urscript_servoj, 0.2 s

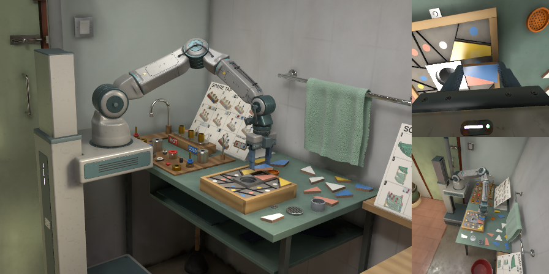R joints 10 60 -56 91 56 60 11, 460 -404 90, 0 -1 -100, 100 -6 0, 66. Torso joints 507. Base. Camera -771 -1617 717, 60 75 -29, 79 -62 3
servoj([0.1818, 1.0552, -0.9828, 1.5835, 0.9808, 1.0498, 0.1852])
rq_move(102)
set_torso([0.507])
set_base([0.000, 0.000, 0.0000])

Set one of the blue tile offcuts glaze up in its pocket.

servoj([0.1855, 1.0535, -0.9683, 1.6092, 0.9789, 1.0235, 0.1183])
rq_move(110)
set_base([0.000, 0.000, 0.0003])
